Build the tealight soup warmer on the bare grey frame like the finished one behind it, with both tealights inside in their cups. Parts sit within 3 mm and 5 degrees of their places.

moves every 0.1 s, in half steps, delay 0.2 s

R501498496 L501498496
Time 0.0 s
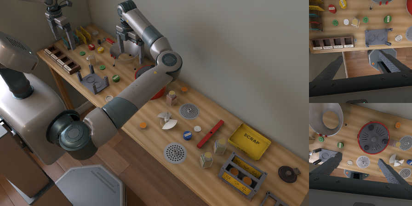C551 R467712500500600500579500438128e511664430 L374712527500600500579500438128e292628509

hold
L498498498
L494498499500498500500
L490498500500496498500
L488498502500494498500
L484498501500492498500e487504494
L481500503500490498500e483504491
L477500505501490496500e478508488
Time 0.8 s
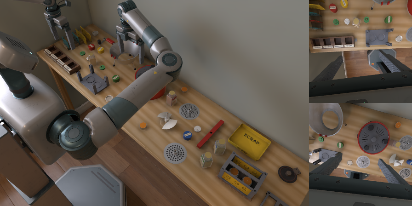C551 R467712500500600500579500438128e511664430 L372712527501600500580499440128e290629508

L473502504501488496500e472512487
L471504506499486496500e469516489
L469506505499484494500e466520487
L467508505499484494500e464524486
L467510503497484493500e462528486
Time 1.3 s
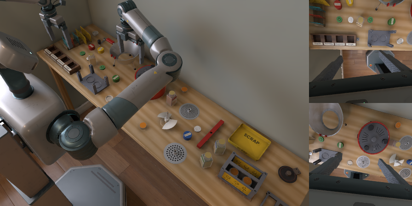C551 R467712500500600500579500438128e511664430 L367713529504600499585496448128e283632505

L465512503497482493500e460532486
L467516501495482491500e460538486
L468520499495482491500e458540483
L472524496494482489500e460546486
L475526494494482489500e462548486
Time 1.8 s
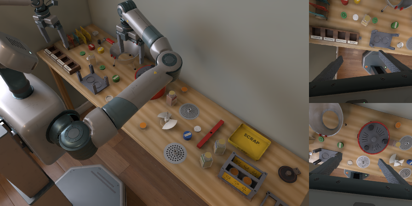C551 R467712500500600500579500438128e511664430 L360716530511599498591489459128e273640501

L481528493494482489500e463554488
L485532490492482489500e465560490
L492536487490484488500e470564495
L499540484490486488500e474568498
L507542481488488486500e480574501
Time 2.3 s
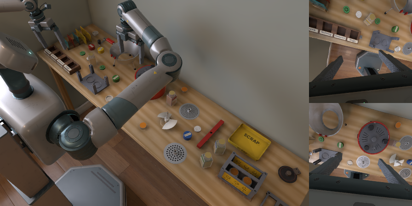C551 R467712500500600500579500438128e511664430 L356723529520598494594479472128e265652498

L516542478488488486500e483578503
L524542475488490486500e491582509
L533542473486492488500e498588516
L541544470486496488500e508592524
L550542467486498488500e514594525
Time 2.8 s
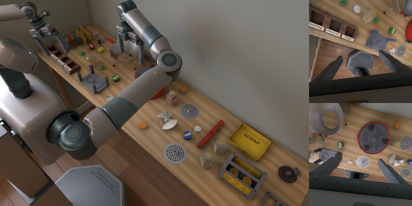C551 R467712500500600500579500438128e511664430 L359732525530594487593468482128e261667499

Re495500503 L558538465486500488500e522592528
L565534462488502488500e527588533
L575530459488504488500e539582538
L582528456487508490500e548582544
L584524456489510490500e559566548
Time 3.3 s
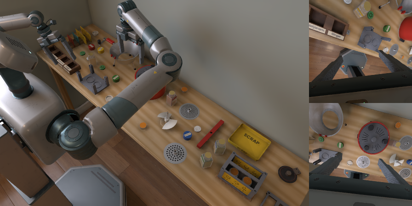C551 R467712500500600500579500438128e511664430 L371741519538590478590458486128e265684504

L584518454491510493500e565556549
L585514451493512495500e567550549
L585508449495514495500e577536553
L583508446496516497500e581530553
L579504448498516500500e583520551
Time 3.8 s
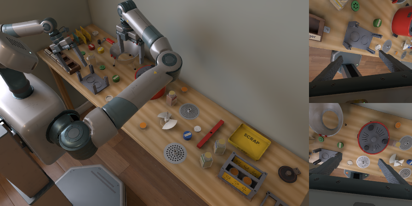C551 R467712500500600500579500438128e511664430 L388745510541586469586453482128e278696514

L575500447500518502500e587510552
L571498448502518502500e587498550
L567498450504518503500e588488548
L560498453505518505500e590482544
L553496456507518507500e587474542
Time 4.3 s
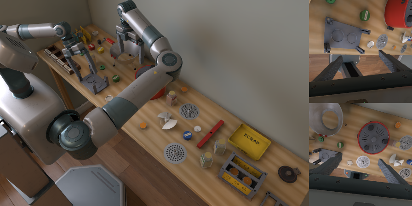C551 R467712500500600500579500438128e511664430 L404746499535586464584454472128e296697525

L547496459511518508500e589466538
L540496462513516508500e584460533
L536496467513516510500e586454530
L529496470515514510500e583444525
L524498477515514510500e578442520
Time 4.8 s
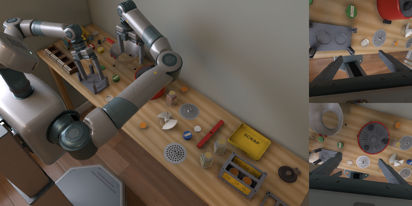C551 R467712500500600500579500438128e511664430 L414746492526590466582461458128e314690532

L519498481517512511500e572438517
Re497502504 L516498486517510511500e569440513
L511498492519510511500e566436508
L507496495519510511500e560440505
L504496499519508511500e554440502
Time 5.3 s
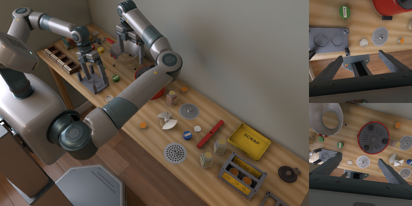C551 R467712500500600500579500438128e511664430 L418746488516595475581473447128e328678536

L502496502517506511500e549444500
L499496506517506511500e545442497
L499494508517504511500e543442495
L499494508517504509500e539448494
L497494508515504508500e538454492
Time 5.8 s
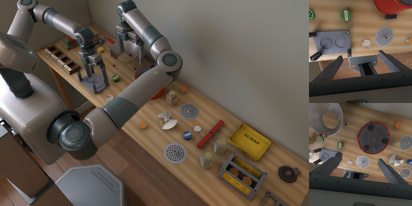C551 R467712500500600500579500438128e511664430 L418745489508599486579486441128e338665536

L496494510513502508500e530458492
L495494509513502506500e526462492
L496494510511502506500e521468493
L495496507509502505500e519472493
L497496508508500503500e515478494
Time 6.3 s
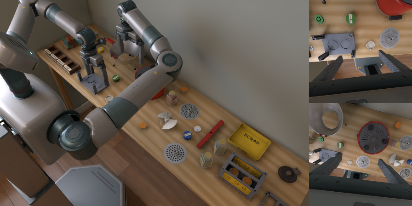C551 R467712500500600500579500438128e511664430 L418744492502600496579496439128e344656534

L497496504506500503500e513484496
Le509490497
L498498500
L500498500502500500500
hold
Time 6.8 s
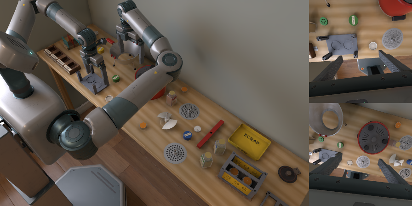C551 R467712500500600500579500438128e511664430 L417744493500600499579499438128e346652533

L500498498
hold
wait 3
L499496494
hold
hold
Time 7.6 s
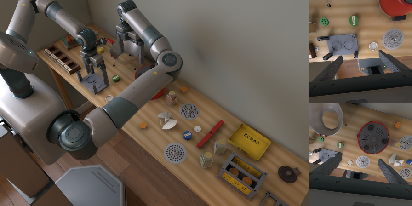C551 R467712500500600500579500438128e511664430 L417744493500600500579500438128e346652533

hold
hold
R515498492e508488489 L517502484500500500460
R535498485e520478473 L535508469500500500460
R567498474e535480457 L560526451500500500460
R595498464e547492445 L574548439500500500466
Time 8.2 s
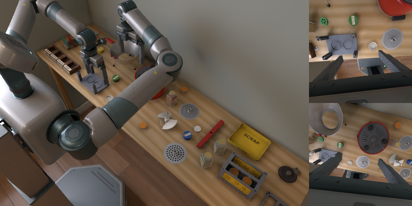C551 R469712500500600500579500438128e512662429 L419744491500600500579500438096e350652533

R613498461 L568572444
R620498458 L549586457
R620498458 L526578476500500500500
R616498459 L510558487
R605496462 L501532494
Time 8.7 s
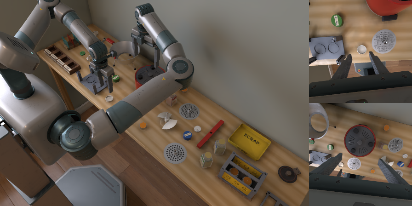C551 R491712492500600500579500438128e523662416 L431758482499600500579500438062e369660531

R592498466
R569498474
R547500481
R526498490
hold
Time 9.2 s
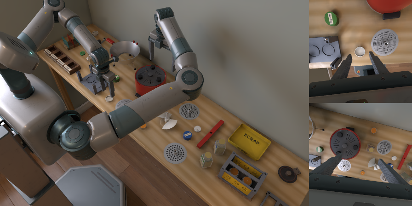C551 R509712486500600500579500438128e529663406 L431762481500600500579500438062e371663532

L498498500
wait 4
R496496497 L498498500
hold
hold
R496498497
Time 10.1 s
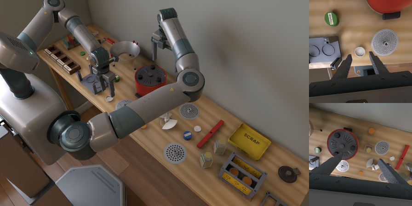C551 R511712486500600500579500438128e530663405 L431762482500600500579500438062e371663532

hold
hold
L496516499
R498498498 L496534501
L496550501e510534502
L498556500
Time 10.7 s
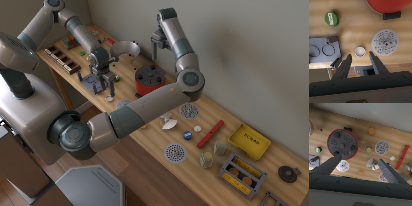C551 R510712486500600500579500438128e530663405 L431764482500600500579500438062e371665532

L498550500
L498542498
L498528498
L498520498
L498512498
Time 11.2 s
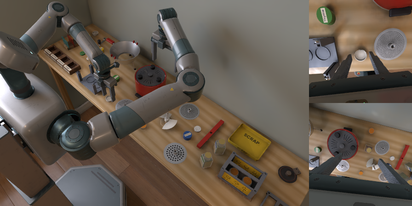C551 R511712486500600500579500438128e530663405 L431774482500600500579500438062e373671532

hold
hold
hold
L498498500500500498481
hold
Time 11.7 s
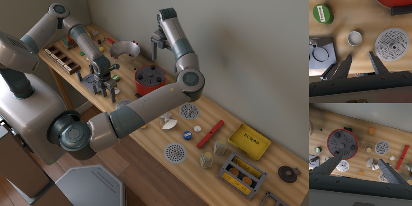C551 R511712486500600500579500438128e530663405 L431776482500600500579500438062e373673532

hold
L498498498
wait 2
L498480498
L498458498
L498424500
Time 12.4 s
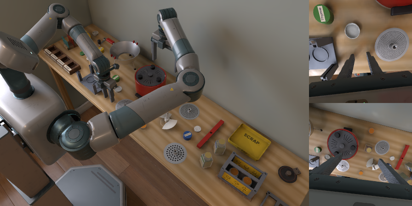C551 R511712486500600500579500438128e530663405 L431776482500600500579500438043e372673532

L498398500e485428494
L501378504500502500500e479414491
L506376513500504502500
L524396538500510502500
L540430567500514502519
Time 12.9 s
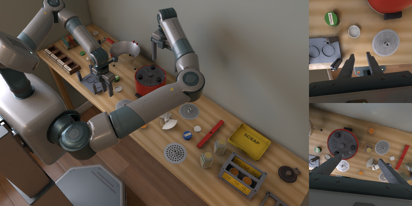C551 R510712486500600500579500438128e530663405 L431758483501600500578500438043e368658531

L551480585500516500500
L551526587500518500500
L538560565502516500500e519546505
L524576540502514500500e524548504
L511568518502512498500
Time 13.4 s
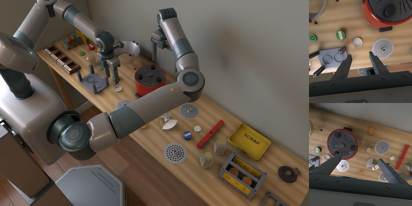C551 R511712486500600500579500438128e530663405 L440750497500600499572500430062e367658532

L503552507
L500530500
hold
hold
hold
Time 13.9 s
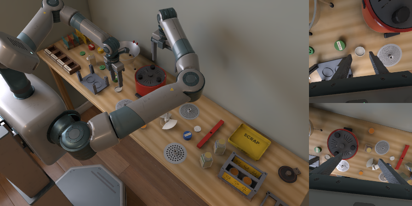C551 R510712486500600500579500438128e530663405 L442762500500600500567500426062e369664532

hold
L498514500
L496532501
L496550501
L498554502
L498550500
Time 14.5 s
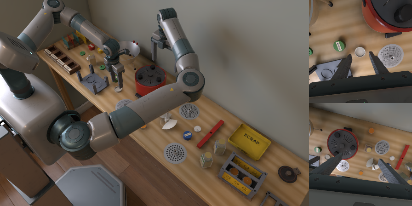C551 R511712486500600500579500438128e530663405 L442766500500600500567500426062e370667532

L500540500500500500500
L498530498
L498520498
L498510498
hold
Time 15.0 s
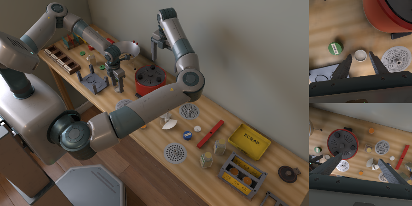C551 R511712486500600500579500438128e530663405 L442775501500600500567500426062e371673533

hold
L498498498500500500481
hold
hold
hold
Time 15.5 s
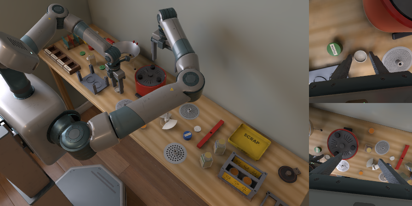C551 R511712486500600500579500438128e530663405 L442776501500600500567500426046e371674533

hold
L498498500500500500497
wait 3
L500480498500500500496
L500456498e496470499
L500418498e492446497
L496388499e485430496
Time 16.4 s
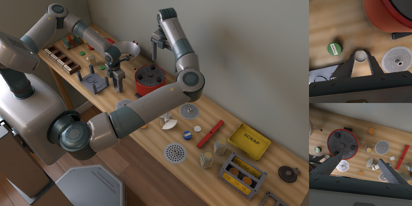C551 R511712486500600500579500438128e530663405 L442773501500600500567500426045e371672533

L488368502e470422495
L472366508e454424497
L438394523
L405426536
L377462548
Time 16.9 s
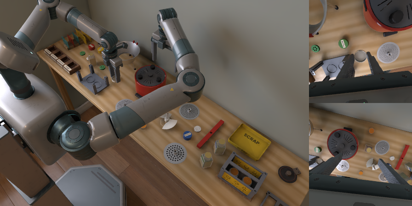C551 R511712486500600500579500438128e530663405 L438749502500600500567500426045e362657532

L366482552500500500500e353502509
L362496553e352508501
L364504552
L375516547
L393530540
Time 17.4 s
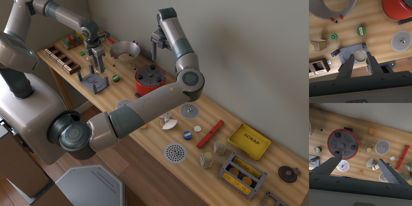C551 R510712486500600500579500438128e530663405 L412745513501600500567499426045e332656534

L427538527
L457540514
L483526503
hold
L500502498
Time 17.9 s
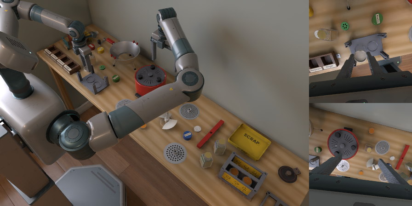C551 R510712486500600500579500438128e530663405 L397752519500600500567500426045e316663532

hold
hold
L498524498
L498552498e515520506
L498580498
L500588498
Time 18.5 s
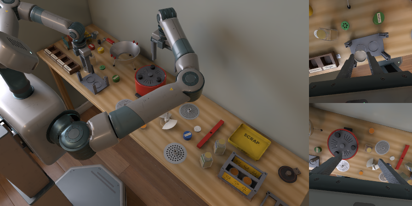C551 R510712486500600500579500438128e530663405 L397754519500600500567500426045e316664532

L498578498
L498558498
L499538496
L500524498
hold
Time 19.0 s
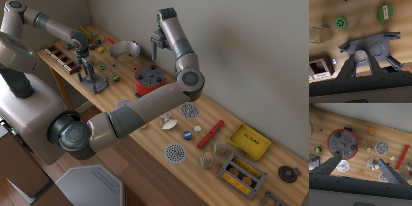C551 R510712486500600500579500438128e530663405 L397770519500600500567500426045e319671534

L500504498
L500500498
hold
hold
L500498498500500500510
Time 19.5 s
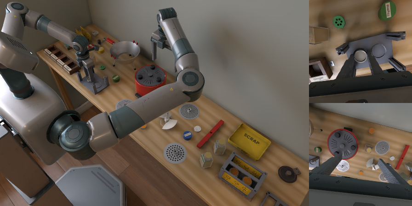C551 R510712486500600500579500438128e530663405 L397773519500600500567500426045e319673534

hold
hold
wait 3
L498474498
L498446498
L500408498e489452492
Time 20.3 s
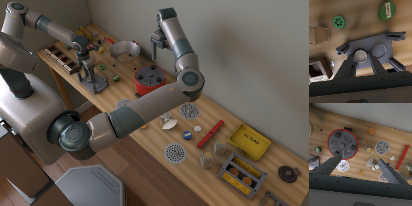C551 R510712486500600500579500438128e530663405 L397772519500600500567500426055e319672534

L503382492e489440490
L522378475e513434494
L544392452e549440500
L572426426e592450508
L589458409e626462510
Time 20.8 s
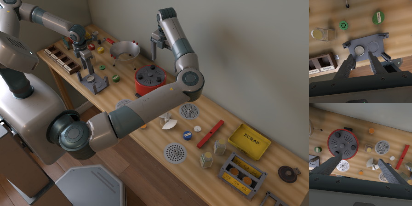C551 R510711486500600500579500438128e530663405 L400751516501600500567500426055e319661533

L601482398e644472508
L604494395e654480502
L604498393e655482494
L602498392
L604498395
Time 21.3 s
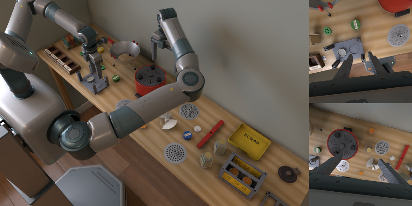C551 R511712486500600500579500438128e530663405 L420746497500600500567501426055e347654533

L604500395
L604500395
L604498395e646496448
L604498395
L602498394
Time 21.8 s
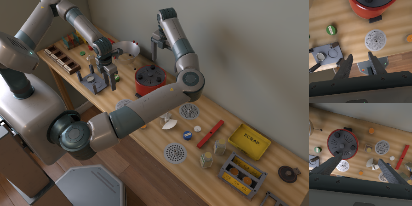C551 R511712486500600500579500438128e530663405 L441746476499600500567501426055e379653526

L602498394
L602498394
L602498394e616508417
L601500396
L599512398
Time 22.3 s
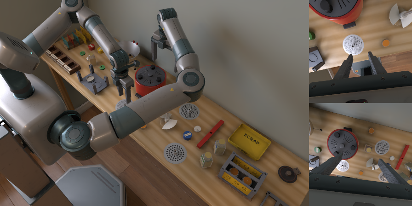C551 R511712486500600500579500438128e530663405 L463746454499600500567501426055e407653511

L594530403
L573558422
L551578447
L527578472
L512562488e521540483
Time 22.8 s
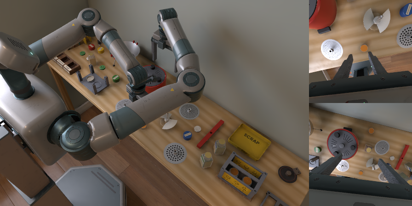C551 R511712485500600500579500438128e530663405 L481754436499600500567501426055e426661494

L501536496e509522493
hold
hold
hold
hold
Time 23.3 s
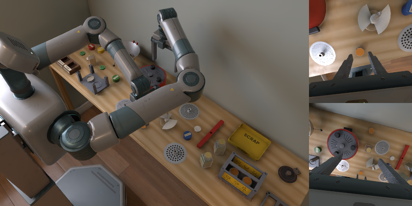C551 R511712486500600500579500438128e530663405 L483762434500600500567500426055e428665492

hold
hold
hold
L496498501
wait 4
L496522501
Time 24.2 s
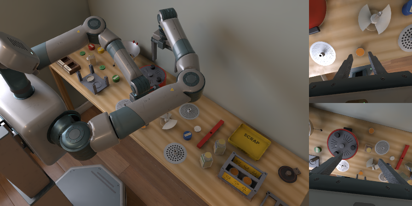C551 R511712486500600500579500438128e530663405 L483762435500600500567500426055e428665492

L496544501
L496560501
L498556502
L498544500
L498532500
hold
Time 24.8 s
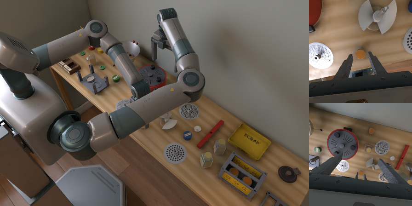C551 R511712486500600500579500438128e530663405 L483772435500600500567500426055e429672492

hold
hold
hold
L496498499500500500480
hold
hold
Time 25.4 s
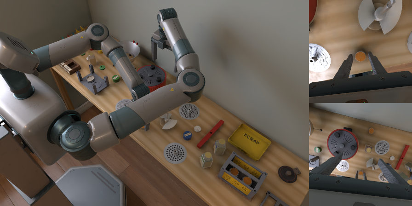C551 R511712486500600500579500438128e530663405 L483775435500600500567500426055e429674492

L498498500
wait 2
L498478500500500500496
L498454500
L498416500e491448505
L496388501e485430508
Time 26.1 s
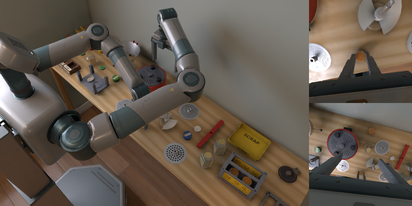C551 R511712486500600500579500438128e530663405 L483772435500600500567500426037e429673492

L489370506e476416512
L477370519
L451394543500500500500
L424426569
L405460588
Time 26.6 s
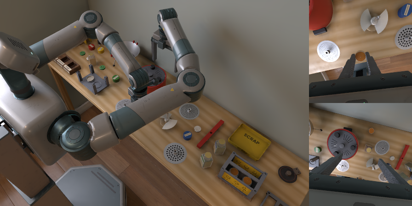C551 R511712485500600500579500438128e530663405 L480749438500600500567500426037e423657496

L398482597e397478589
L393494601
L393498601
L393498601
L393500601
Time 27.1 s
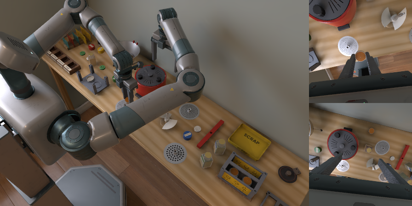C551 R511712486500600500579500438128e530663405 L460744457501600500567499426037e402651514

L393498601e368502566
L393498601e365504558
L395498601e360504551
L395498601e355508544
L395498599e353512536
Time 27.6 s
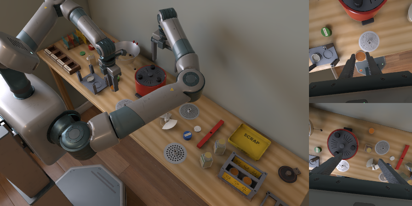C551 R511712486500600500579500438128e530663405 L438744479501600500567499426037e374652528

L393500599e348516529
L393500599e349518519
L393500601e353522509
L395500601e352522501
L398502597e363524493
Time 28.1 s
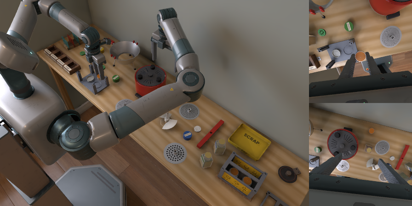C551 R510712486500600500579500438128e530663405 L417744500501600500567499426037e341654534

L405514590
L419528576
L443538552
L467540529
L486528512
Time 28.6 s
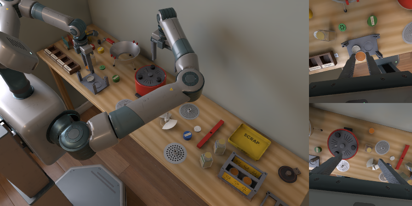C551 R510712486500600500579500438128e530663405 L398748518500600499567499426037e317661532

hold
hold
hold
hold
hold
hold
